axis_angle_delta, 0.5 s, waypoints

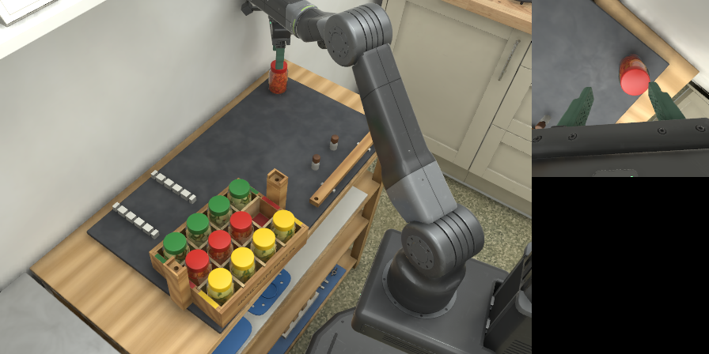R 604 -432 155, 0 0 -100, 48 -88 0, 72. Base. Camera 158 679 1056, 25 -59 -77, -91 -42 3

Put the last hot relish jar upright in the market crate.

position: 0.5 -2.5 -0.1; rotation: -0.88 -0.47 -0.08 0.3
base: 0.0 0.0 0.0
